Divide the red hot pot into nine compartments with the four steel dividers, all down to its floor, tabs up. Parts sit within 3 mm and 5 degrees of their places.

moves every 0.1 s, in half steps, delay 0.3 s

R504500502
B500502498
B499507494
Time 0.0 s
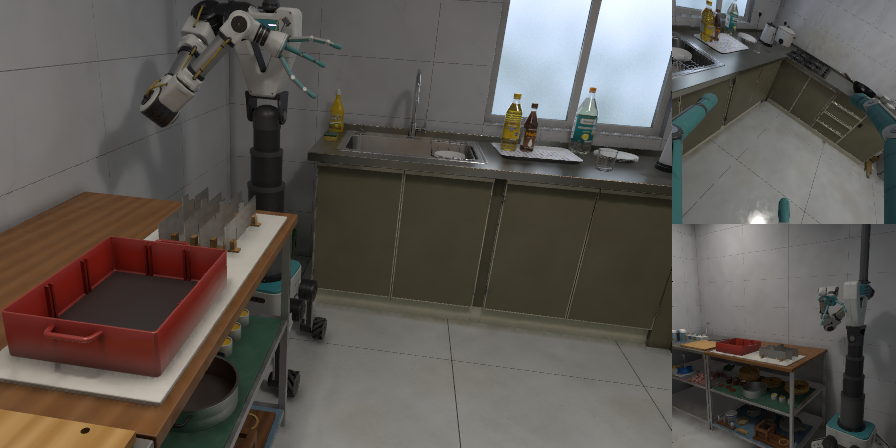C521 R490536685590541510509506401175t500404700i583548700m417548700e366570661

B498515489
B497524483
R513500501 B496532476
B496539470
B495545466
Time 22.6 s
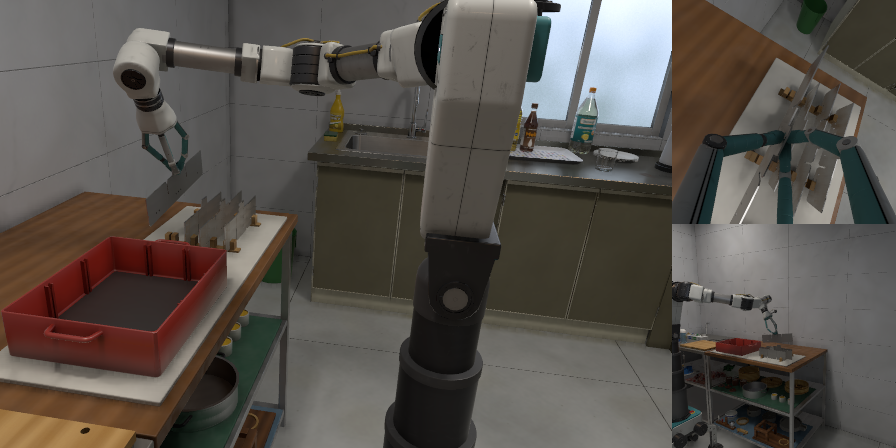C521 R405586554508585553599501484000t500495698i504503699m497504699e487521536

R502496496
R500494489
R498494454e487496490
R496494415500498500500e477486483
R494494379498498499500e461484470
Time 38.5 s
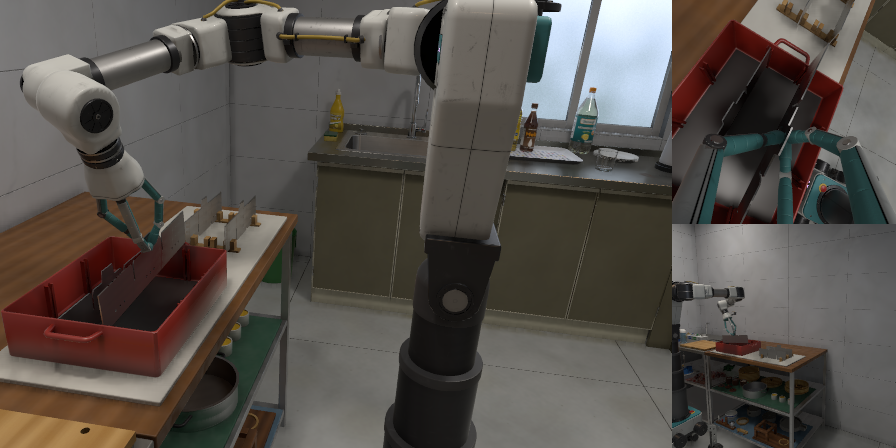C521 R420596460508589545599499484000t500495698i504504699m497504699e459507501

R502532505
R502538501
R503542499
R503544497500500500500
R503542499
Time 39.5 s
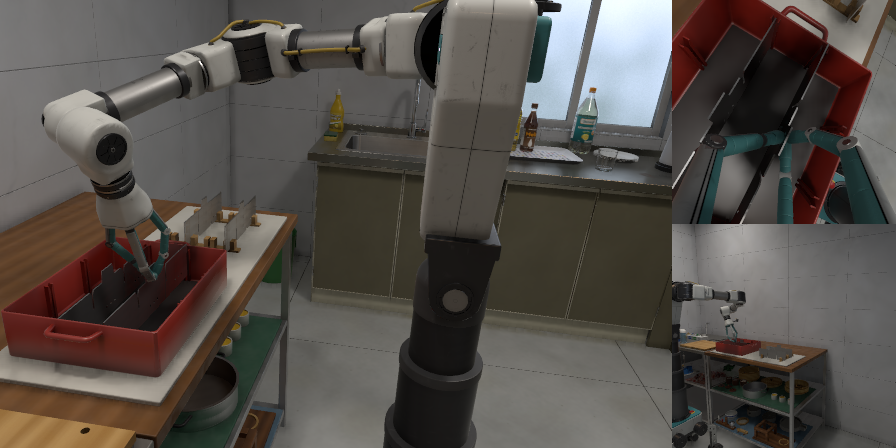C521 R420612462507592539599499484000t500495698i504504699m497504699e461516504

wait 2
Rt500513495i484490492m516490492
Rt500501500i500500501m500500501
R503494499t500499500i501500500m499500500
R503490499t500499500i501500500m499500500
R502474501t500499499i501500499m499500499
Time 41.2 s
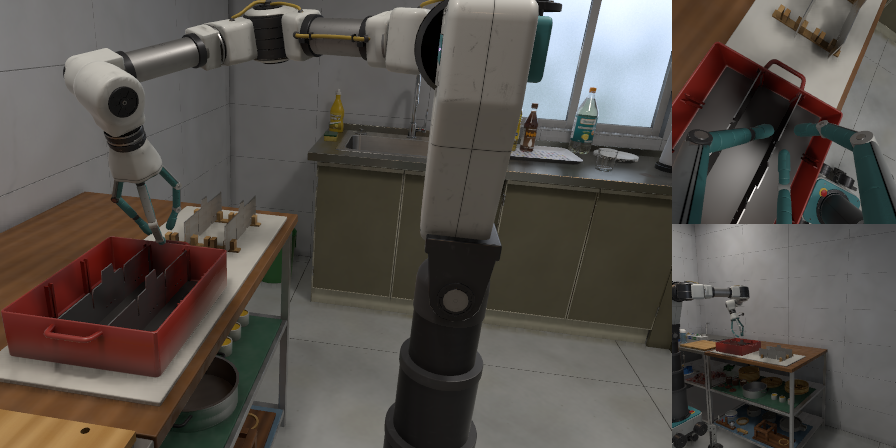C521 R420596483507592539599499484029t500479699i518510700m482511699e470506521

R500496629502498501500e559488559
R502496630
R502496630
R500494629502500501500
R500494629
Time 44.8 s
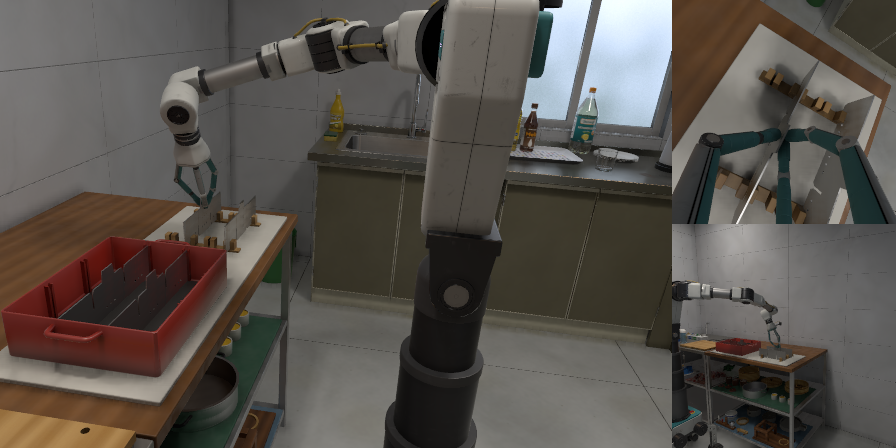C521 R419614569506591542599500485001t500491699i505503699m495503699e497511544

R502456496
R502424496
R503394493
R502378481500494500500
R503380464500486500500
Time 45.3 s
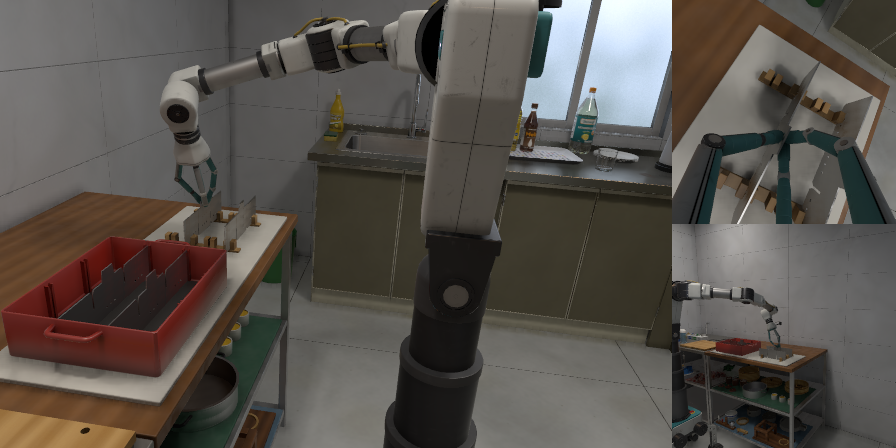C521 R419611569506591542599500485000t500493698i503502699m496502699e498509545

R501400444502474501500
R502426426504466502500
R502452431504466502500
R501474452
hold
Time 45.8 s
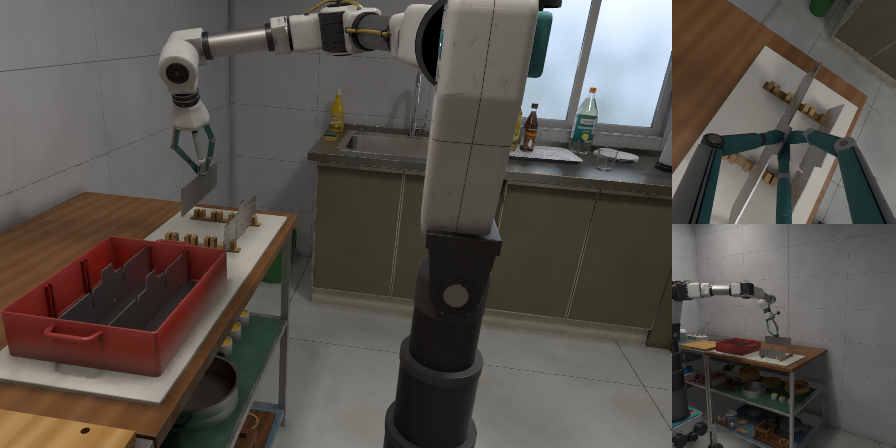C521 R419588563501591542600501495000t500494698i502503699m495502699e504500548

hold
hold
hold
R503496464500486500500e498492499
R501496433503470499500e500494500
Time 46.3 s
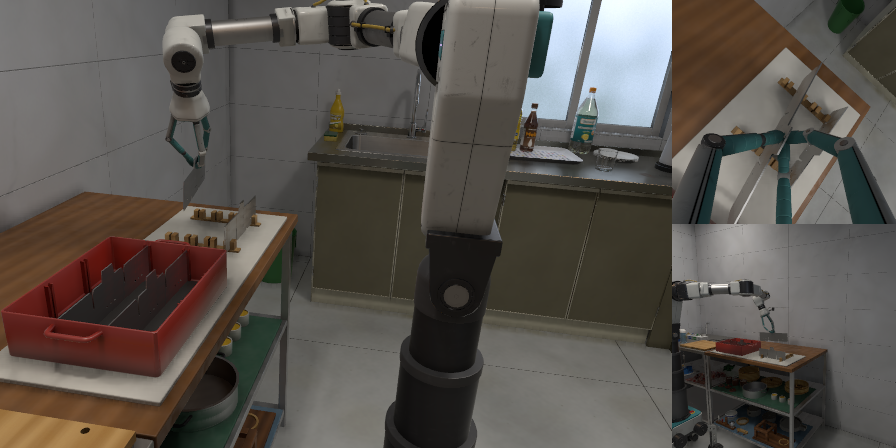C521 R418584556495590543600501507000t500494698i502503699m495502699e505499549

R499494408503458499500e502496501
R499494403504454500500e502500501
R501494409502454501500e505498502
R501496413504454502500e505496502
R502496416502454501500
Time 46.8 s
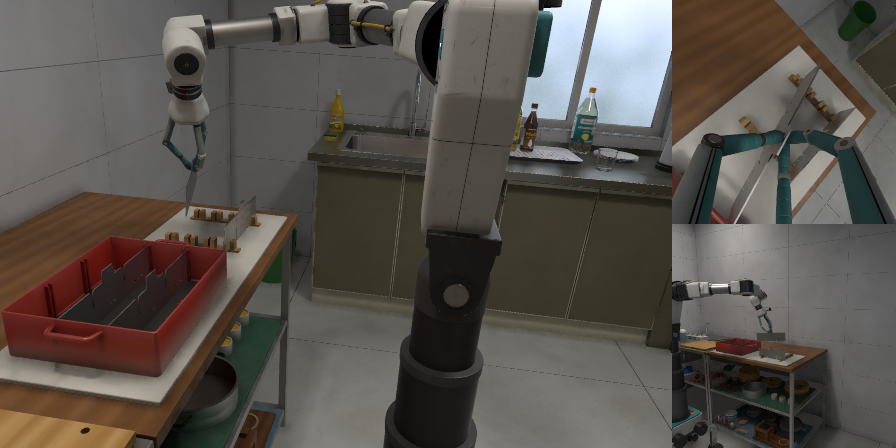C521 R417584546489590543597501524000t500494698i502503699m495502699e505498549

R501496418503454499500
R501496418503454499500
R500496419502454501500
R500496419504454502500
R499496421504454502500
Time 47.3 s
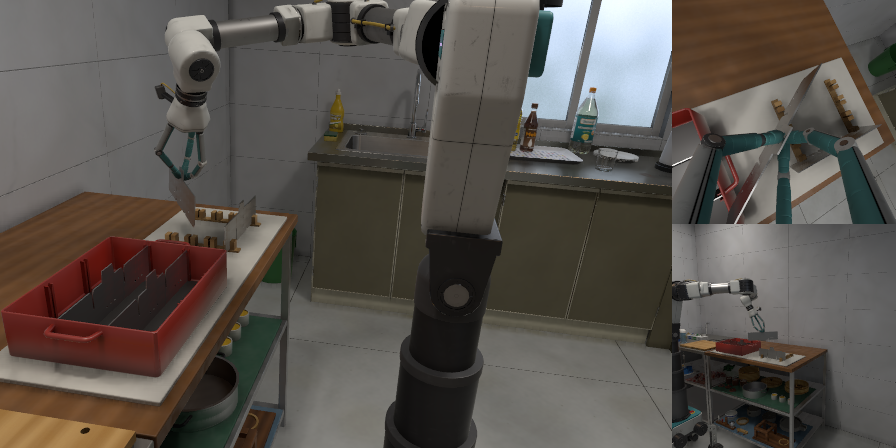C521 R416584528474589539583500555000t500494698i502503699m495502699e505497549

R499496421504454500500
R498496420503454499500e496496498
R500494419503454499500e492492494
R499494417502452501500
R500496415504452502500
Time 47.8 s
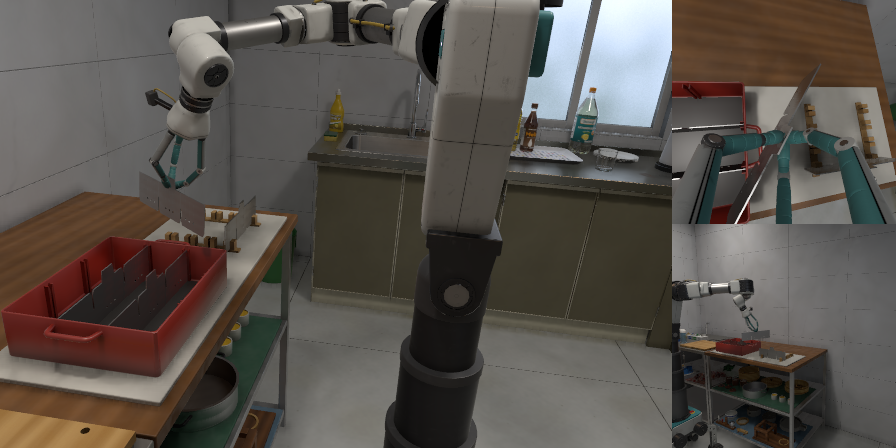C521 R415584511462587530560498580000t500494698i502503699m495502699e504497548

R499496412504454502500
R496498409502456501500
R496504404502458501500
R496516413502470501500
R498526429e456506472
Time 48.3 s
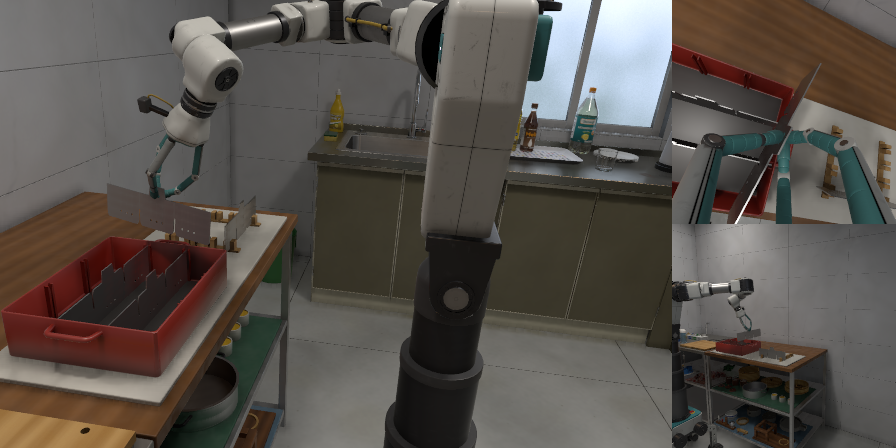C521 R414584492454587518529496596000t500494698i502503699m495502699e500496546

R500522454e468508479
Re488504493
hold
hold
hold
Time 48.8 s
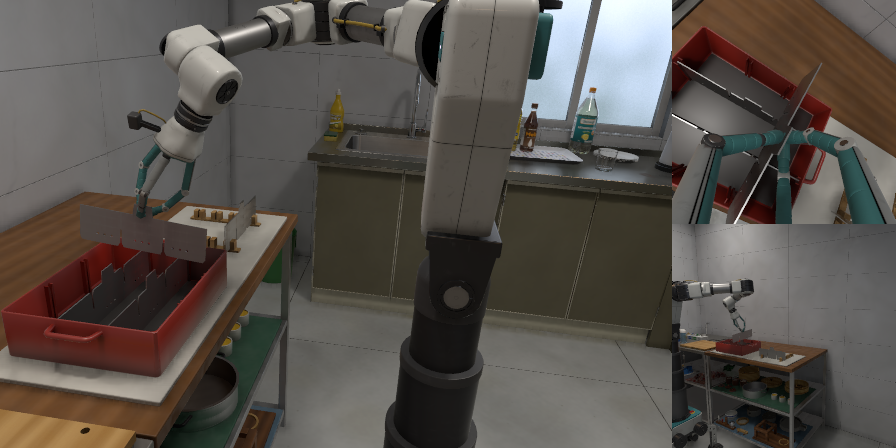C521 R413588477451587511513495599000t500494698i502503699m495502699e492497541

hold
R499500497504498500500
R499504497508498501500
R499512497508498501500
R502518496
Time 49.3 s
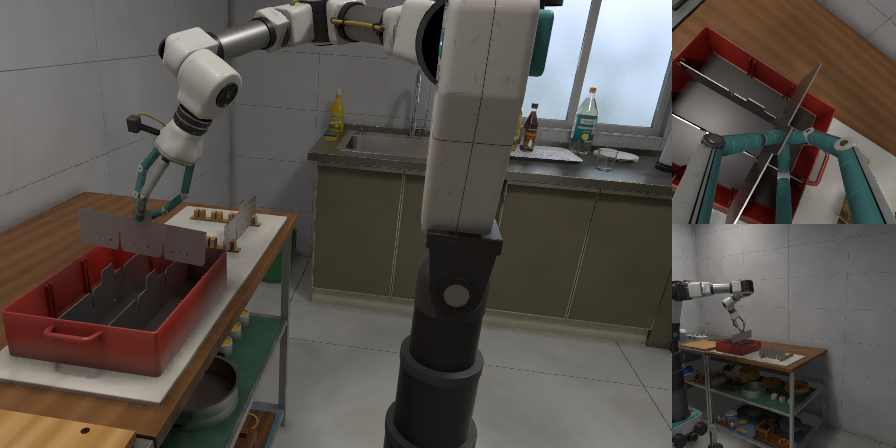C521 R413589477451587511513495599000t500494698i502503699m495502699e492497541

R503522497
R503524497
R506520496
R511514496500500496500
R506510496500500491500
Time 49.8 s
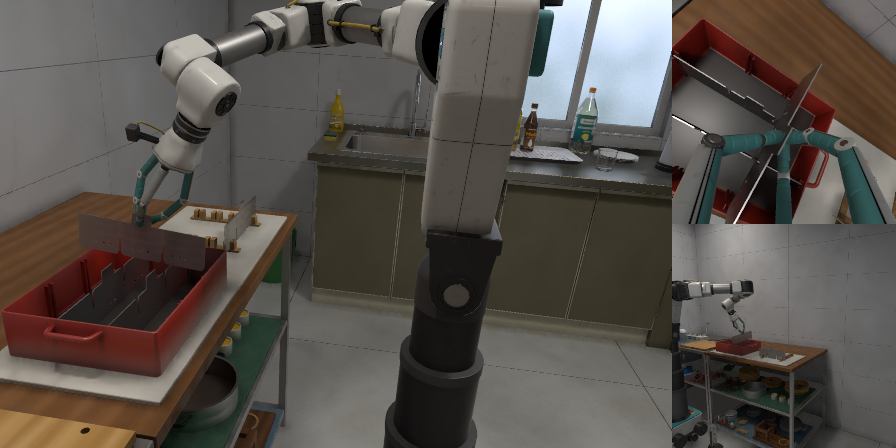C521 R412593477451586513512491599000t500494698i502503699m495502699e489499539

R498508499498500488500
R492514499497500486500
R490518498497500486500
R492524499
R495530498
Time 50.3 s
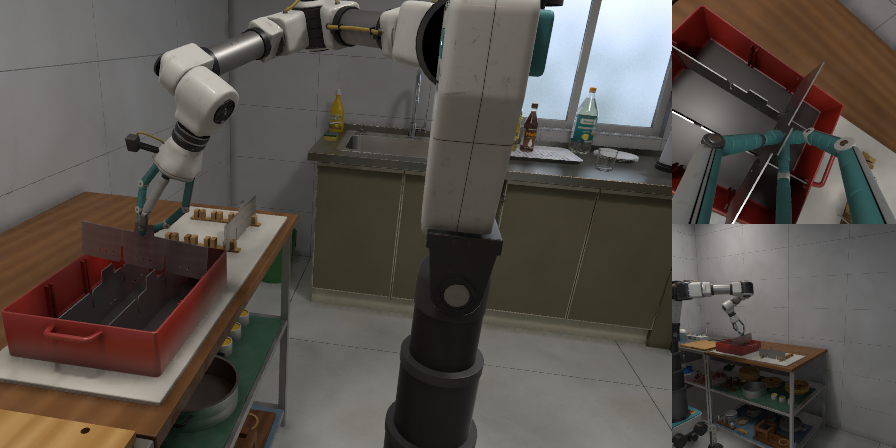C521 R413597477455588513511491599000t500494698i502503699m495502699e488501538

R498538499e492516492
R503542499
R503542499
R502540496
R502536496
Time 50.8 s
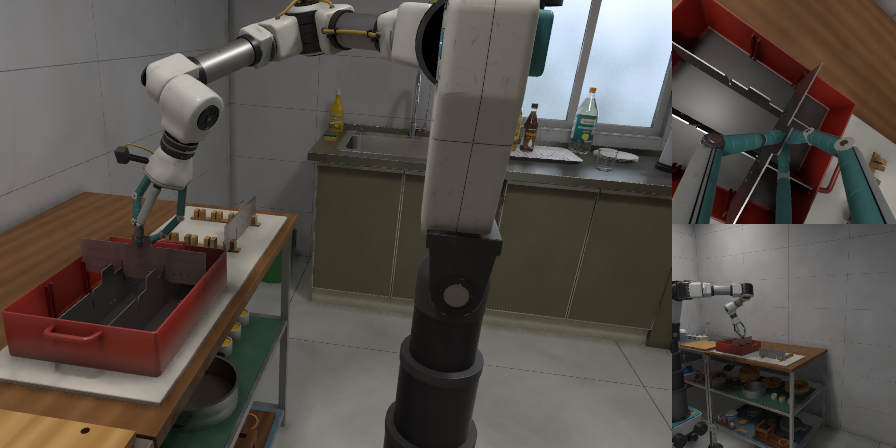C521 R411604477460591512511492599000t500494698i502503699m495502699e485503536

R502530496
R503522497
R503514499
hold
hold
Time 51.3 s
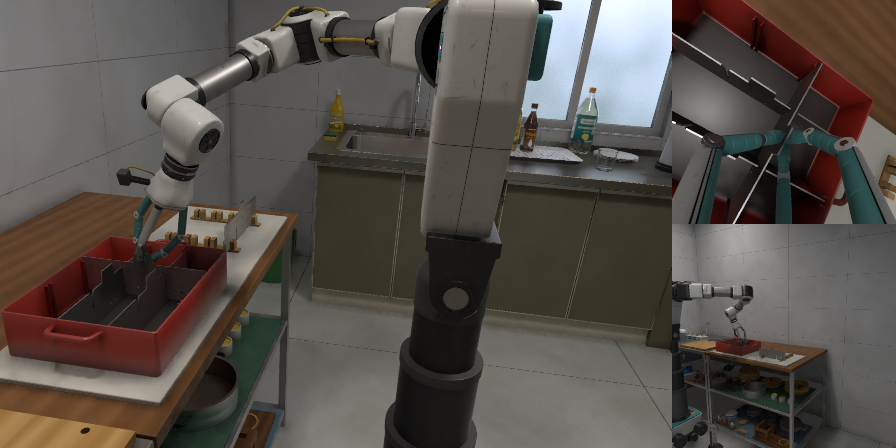C521 R411613477460591512511492599000t500494698i502503699m495502699e484508535

hold
Rt500513495i483489492m517490492
Rt500501500i500500501m500500501
R502494496t500499500i501500500m499500500
R502490496t500499500i501500500m499501500
R503474499t500499499i501500499m499500499
R503452503500502500500t500498499i502501499m499501499
R510426517500514500500t500490500i511505499m493504500
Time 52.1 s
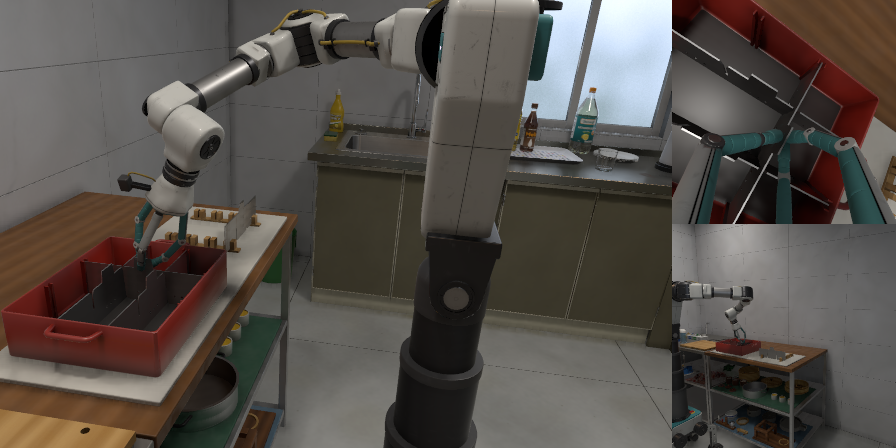C521 R411614477460591512511492599002t500491699i504504700m493504700e484508535

R516412533499528502500t500486501i516508499m490506500e529458524
R524422554499540502500t500490501i511505500m491505500
R531442575499546502500t500498501m495503500
R534466587499548502500
R534484591499548502500
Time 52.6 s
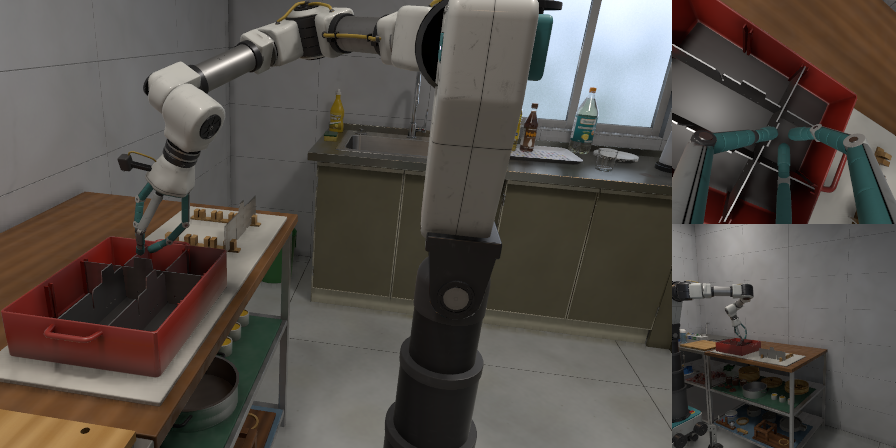C521 R413602481460590516521492598025t500479699i517510699m485508699e488501539

R535492590499548502500
R533496589499548502500e547498527
R532496586499548502500
R532496586499548502500
R533496584499548502500
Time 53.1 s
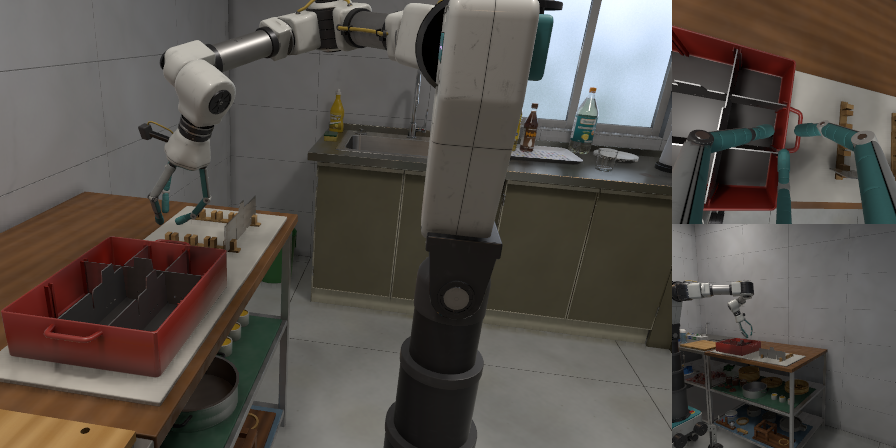C521 R420596501467590527553494585029t500479700i518511699m483510699e499501546

R532496586499548502500
R531496583499548502500
R531496583497548501500
R530496585497548501500
R531496588499548502500
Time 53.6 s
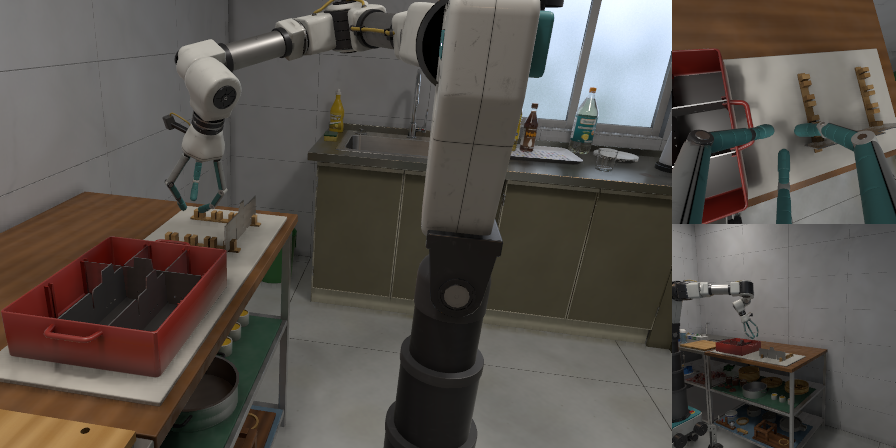C521 R427596520477590536579496561029t500479700i518511699m482510699e508501550

R533496589499548502500
R533496589499548502500e534500513
R534496591499548502500
R535498596499548502500
R536510598499548502500
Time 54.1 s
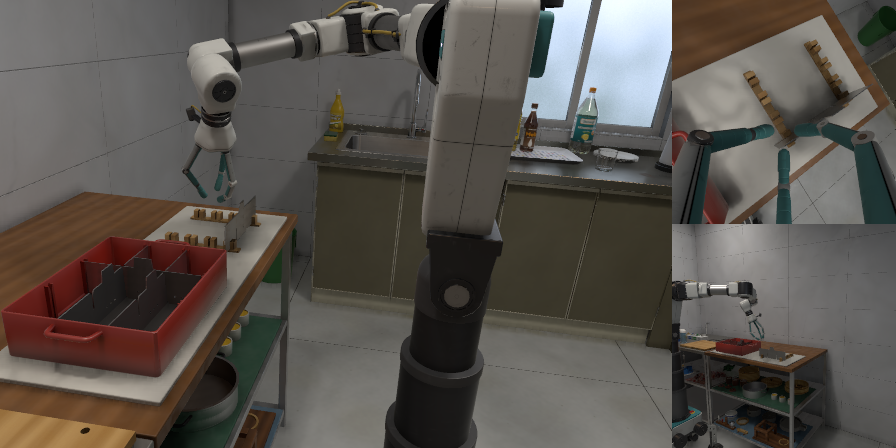C521 R434596540490591540596498529029t500479700i518511699m482510699e516502553

R535524596499548502500
R528544576499538502500
R518554549499526502500
R511542524
hold
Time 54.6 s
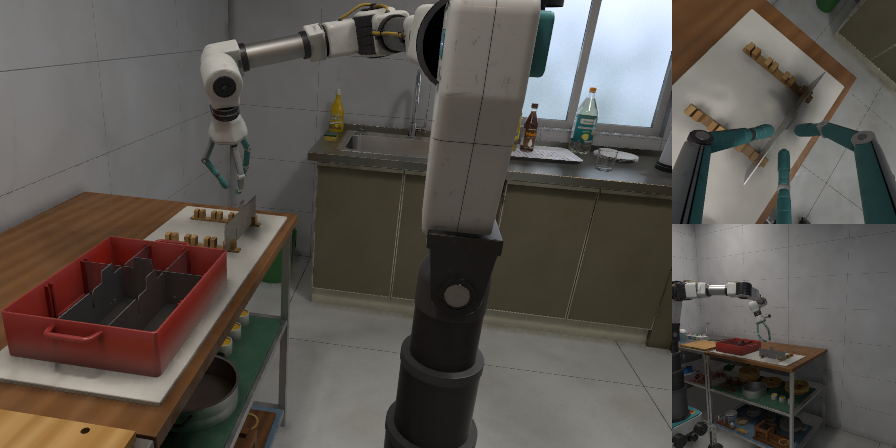C521 R442599561503591540600499494029t500479700i518511699m482510699e521504555

R503504499
R502498496502500501500
hold
hold
hold
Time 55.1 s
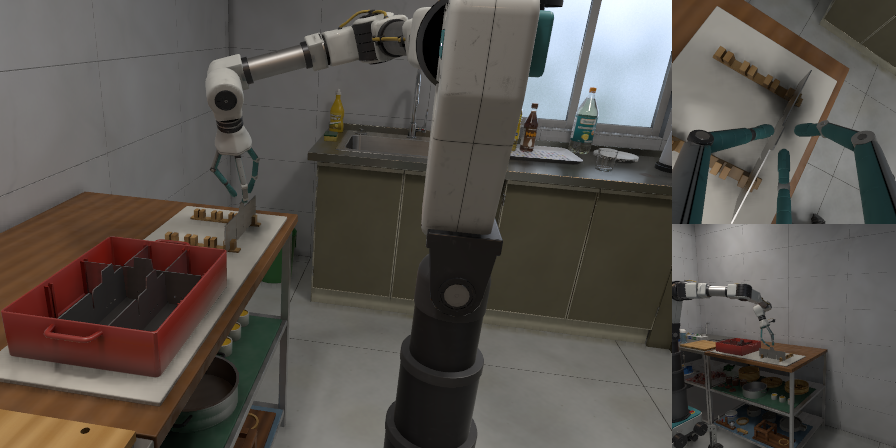C521 R444605566506592540599500486029t500479700i518511699m482510699e521506555

R501514498t500506500i497498501m504498500
R501532498
R501542498t500506500i496498500m504498500
R502538496t500506500i495497500m504498500
R502524496t500505500i495497500m504498500e485502495
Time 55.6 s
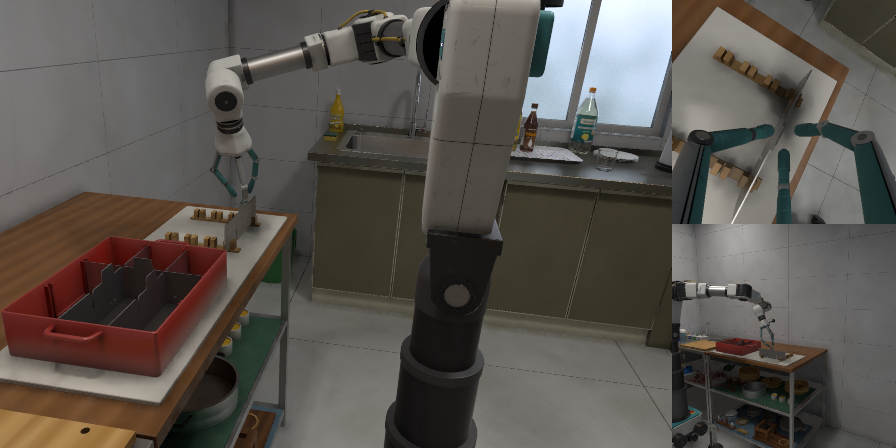C521 R444607566506591540599500486024t500483700i517510700m484509699e520507555

R502514496t500506500i495497500m504498500e488500497
R501504498t500506500i495497500m504498500e496502498
Rt500506500i495497500m504498500e498506499
Rt500501500i495497500m504497500
Ri494496499m499499500
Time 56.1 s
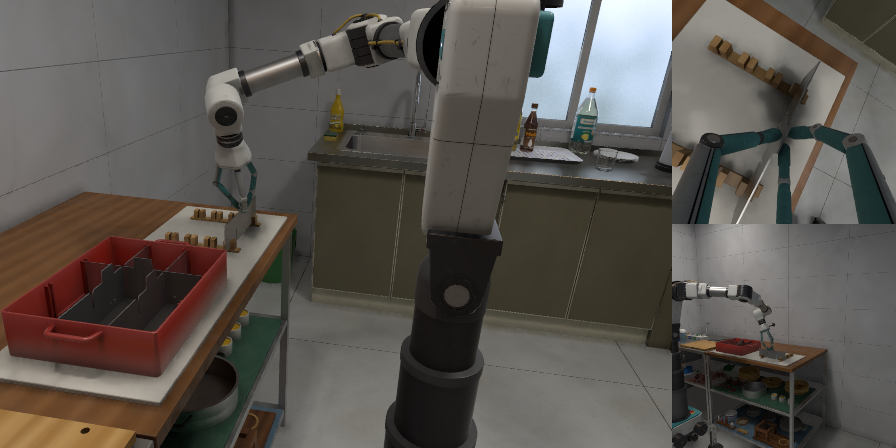C521 R444614566506591540599500486008t500492700i510506700m490506699e518508554

Rt500503499i498498499m501498500
Rt500515494i488492494m512492494
Rt500525489i478485487m525485487
Rt500530485i469479481m532480481
Rt500528487
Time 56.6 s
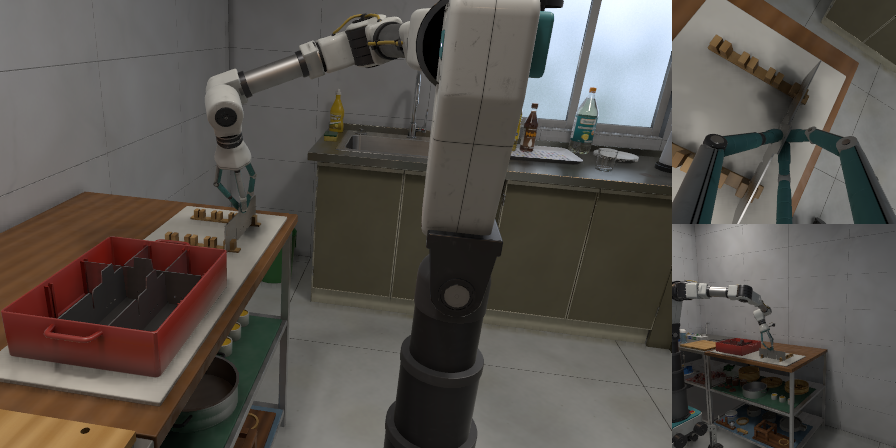C521 R444614566506591540599500486003t500493700i505505700m492505700e518508554

R502496496i471478482m529479483
R502482496
R502456496
R502422496
R501394494
R498378480500496500500
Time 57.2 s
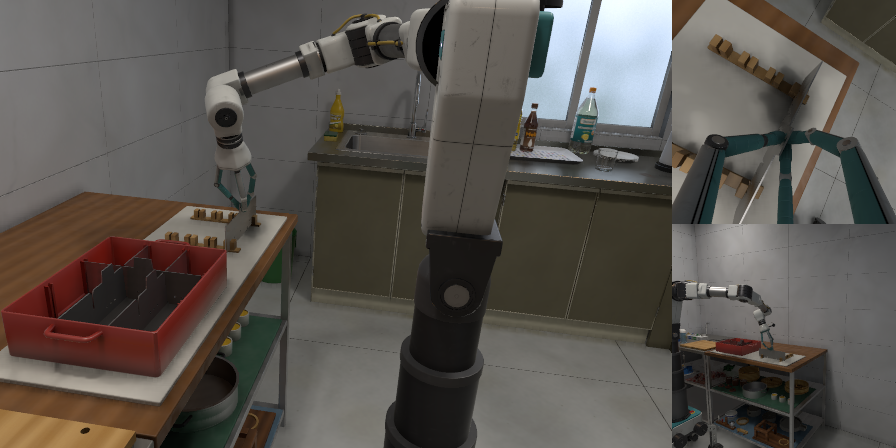C521 R444613566506591540599500486000t500496699i503505699m496505698e519507554

R491376457502488501500
R485396430502476501500i472477482m528478483
R476424405504464502500e491476496
R478454410503466499500
R485476439503478499500
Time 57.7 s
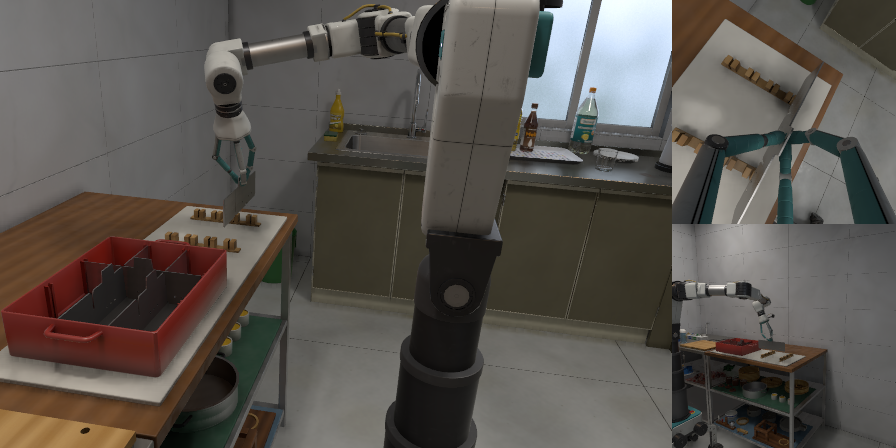C521 R443591562504591540599501490000t500496699i503505699m496505698e523501556

hold
R503496493500498500500
Ri473476483
hold
R500496491500498500500
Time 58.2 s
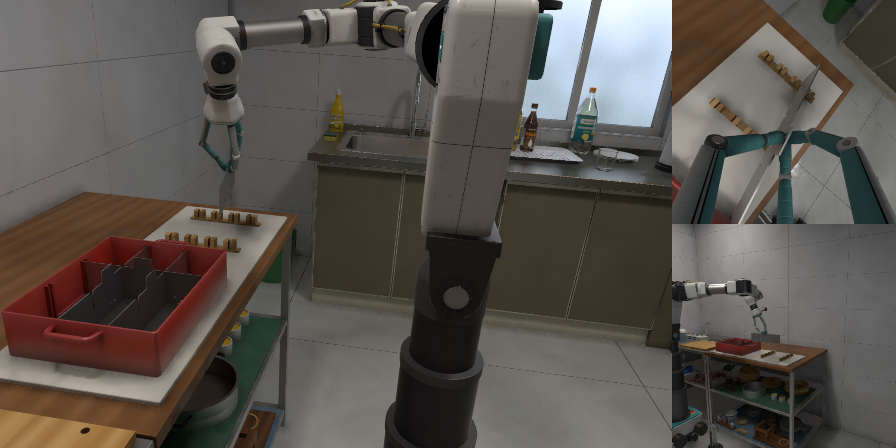C521 R439584549496591542600501507000t500496699i503504699m496504698e521499555

R491496461500486500500
R481496424502474501500
R472496394502462501500m527478483
R471496382504456502500
R470496384503454503500i474475483e455490483
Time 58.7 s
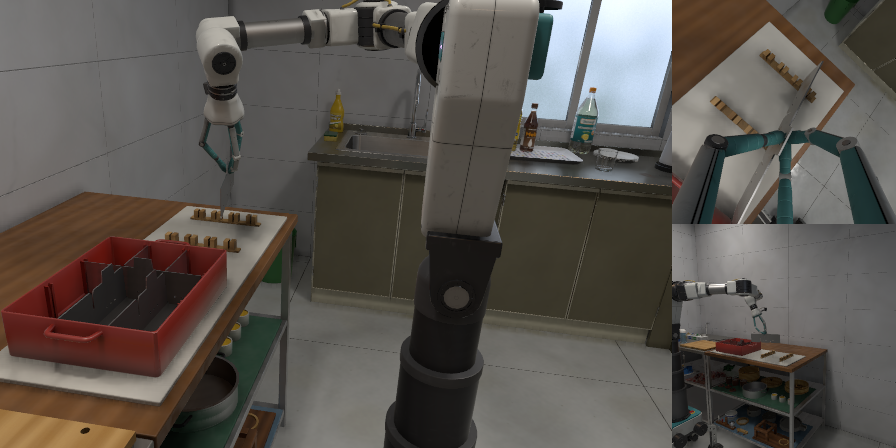C521 R438584546495591542599501511000t500495699i503504699m496504698e519499554

R473496388503454503500e459492484
R474494390501454503500e458492482
R475496393502454501500e460498482
R474496395502454501500e457498479
R475496397502454501500e460498481
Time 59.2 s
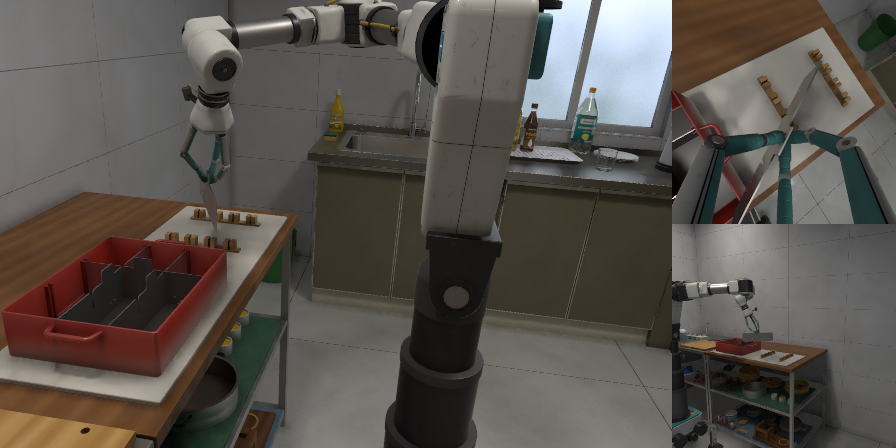C521 R430584523480590540591501542000t500495699i503504699m496504698e508497550

R474496399501452503500e458496475
R474496399501452503500
R474496399501452503500
R472496398502454501500i475475483m526477483
R471496396502454501500
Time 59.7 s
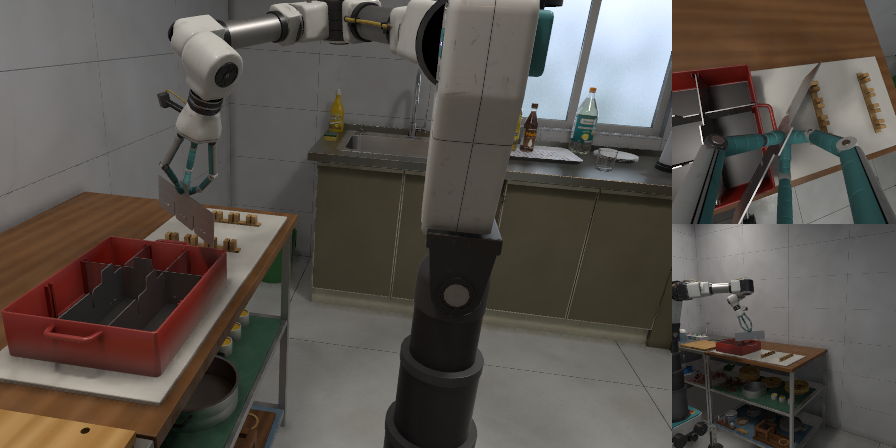C521 R424584500467589532571501571000t500495699i503504699m496504698e498496545

R472496394504454502500
R471496391503454503500e451494461
R470498389503454503500
R468500383501454503500
R466504383502458501500i476475483
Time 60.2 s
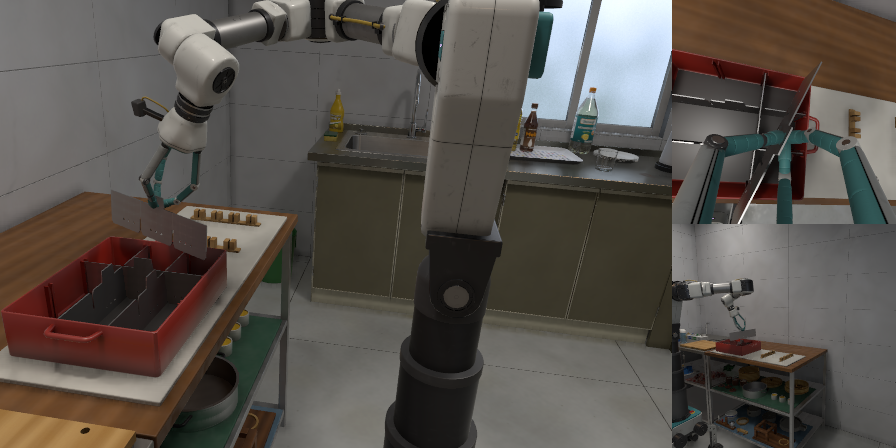C521 R417584478457588520543500590000t500495699i503504699m496504698e487496537

R471516400500470500500
R479526423
R489524456499496502500
Ri469481482m530482483
R502500495
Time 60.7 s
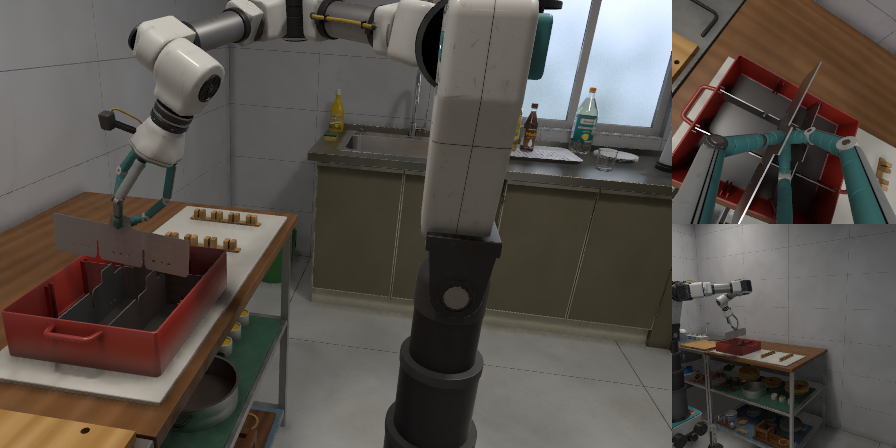C521 R409586454452588508515499599000t500495699i504503699m496503698e475497525

hold
hold
hold
R503508497502498501500
R503518497501496503500
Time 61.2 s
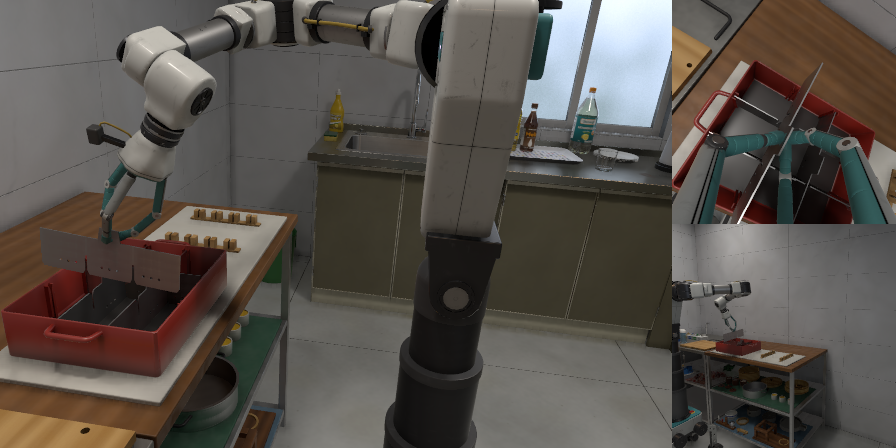C521 R408589450452587508514499599000t500496699i503504699m496504698e473498524

R503528497
R503528497e499510502
R507522499500500500500e499506502
R511512496500500496500e501504503
R506510496500500491500e500506500
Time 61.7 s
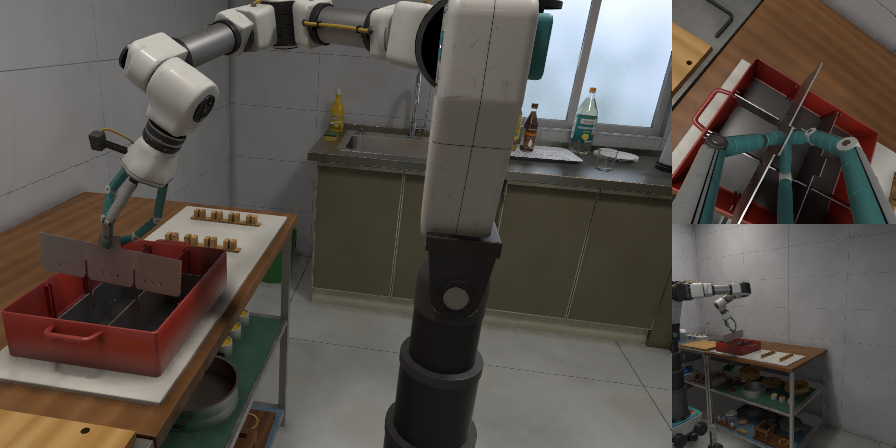C521 R408593450451587507513499599000t500496699i503504699m496504698e473501524

R499508497499500487500
R492514499497500486500
R492518499497500486500
R492526499
R496532500
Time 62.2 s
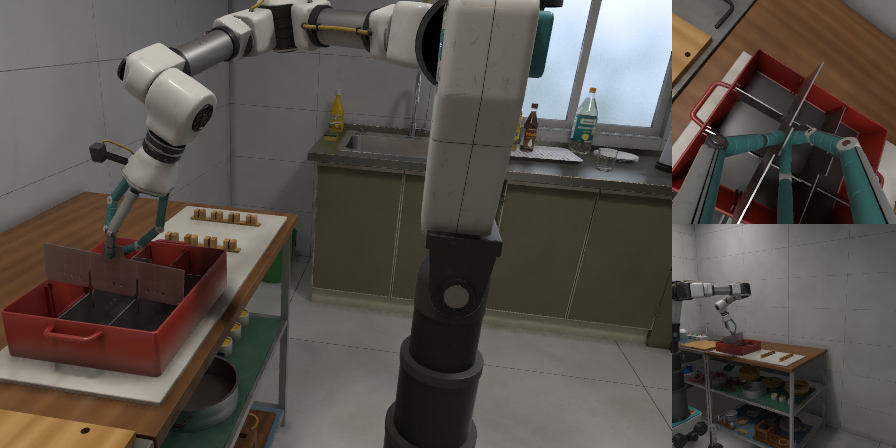C521 R409597450455589507513499599000t500496699i503504699m496504698e472501522

R498538499
R501542498
R501544498
R502542496
R503536497
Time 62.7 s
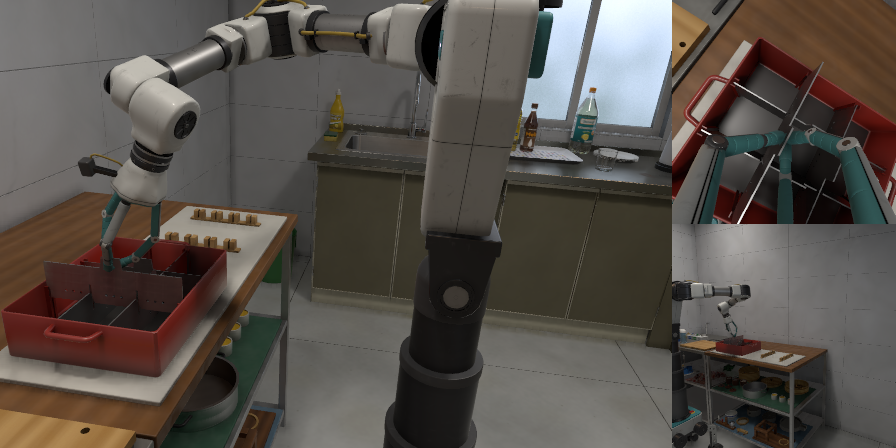C521 R408604450460592506513499599000t500496699i503504699m496504698e471506521

R503528497
R503522499
R501514498
R501506498
hold
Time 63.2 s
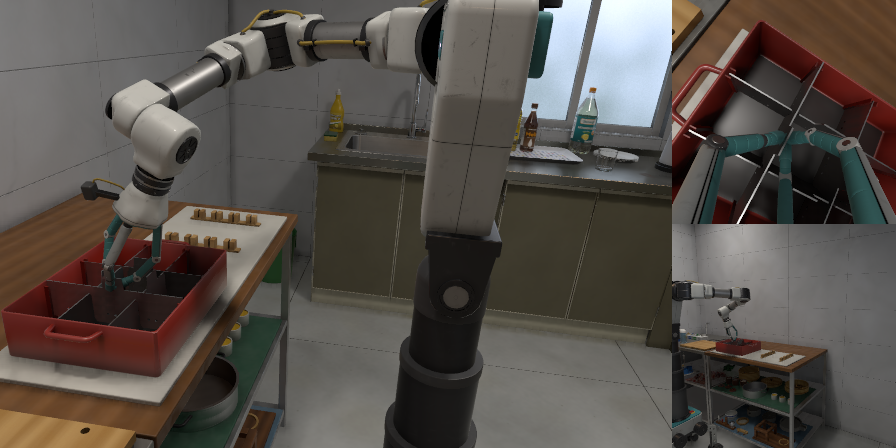C521 R408613450460592506513499599000t500496699i503504699m496504698e470511520

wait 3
R503498499
R503500499
hold
hold
Rt500514494i484489492m516490492
R503498497t500500501i500500501m500500501
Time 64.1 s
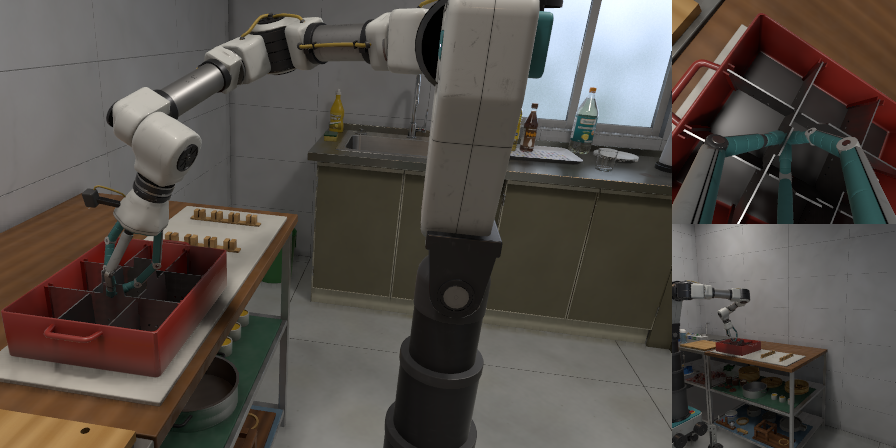C521 R408614450460591506513499599000t500496699i503504699m496504698e470511520

R502496496t500499500i501500500m499500500
R501492498t500499500i501500500m499500500
R501478498t500499499i501500499m499500499
R501458498t500498499i502501499m498501499
R504426495t500491500i508504500m492504500e508460512
R509404493t500485500i514506500m486506501e511446516
R524388491t500482500i516507500m483508501e512436518
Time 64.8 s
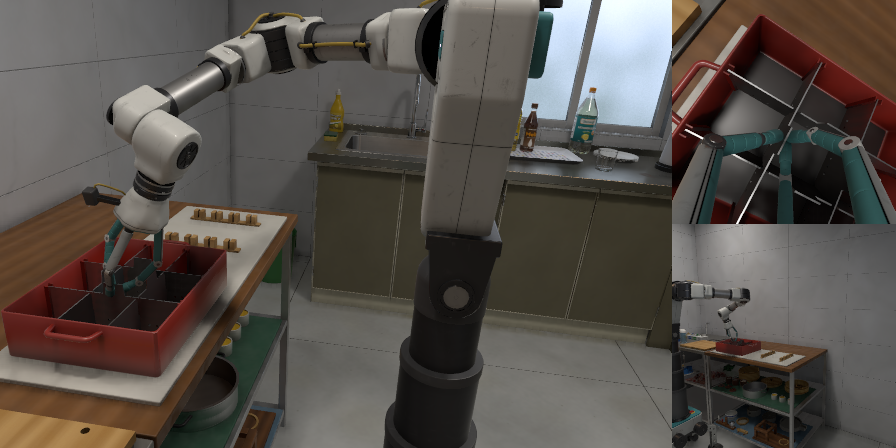C521 R408612451460591506513499599004t500492699i506506699m493506698e471510521

R541384487t500483500i516508500m483508500
R558388482t500483500i516508500m484509500
R571396477t500484500i515508500m485508500
R571418477m491505500
R563438480
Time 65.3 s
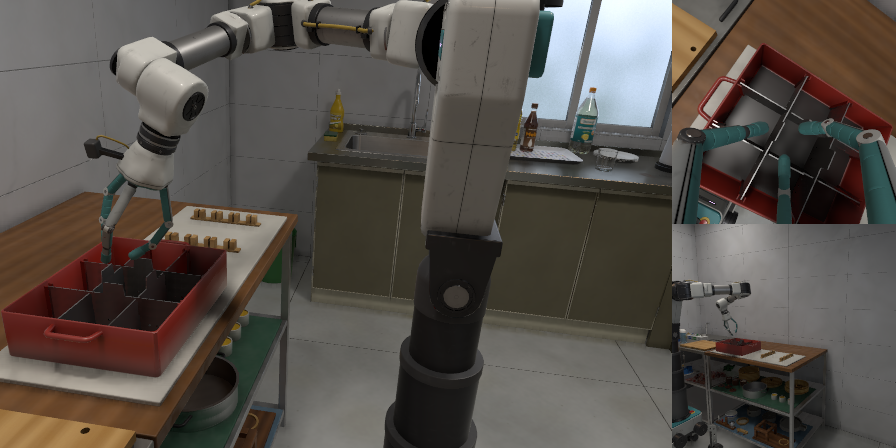C521 R413590449460591506512499599054t500467699i528517699m471517699e473497524

R541462487
hold
hold
hold
hold
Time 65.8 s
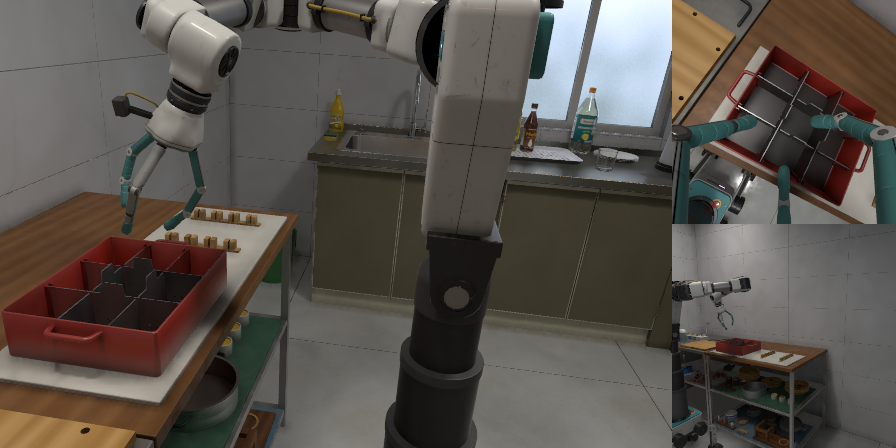C521 R424577446460591506513499599075t500456699i538522699m462522699e475491525

hold
hold
hold
hold
hold
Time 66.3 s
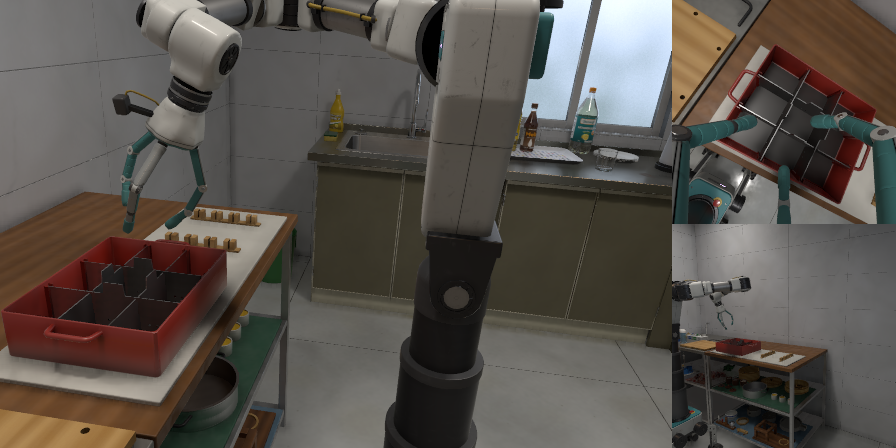C521 R424577446460591506513499599075t500456699i538522699m462522699e475491525

hold
hold
hold
hold
hold
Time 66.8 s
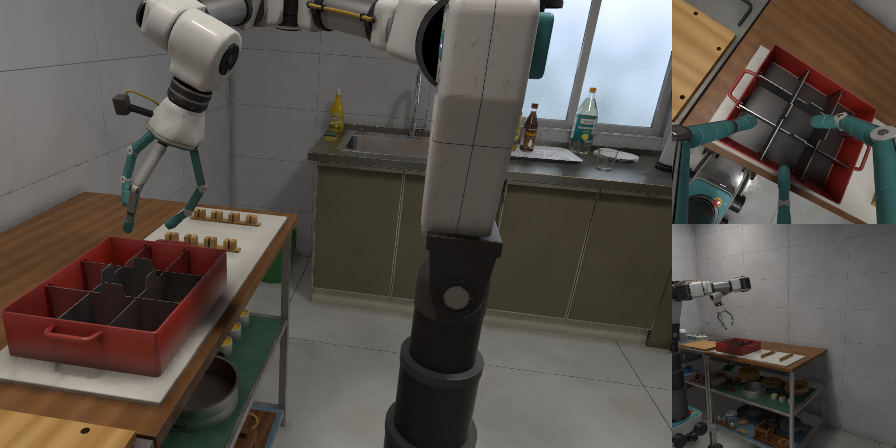C521 R424577446460591506513499599075t500456699i538522699m462522699e475491525

done
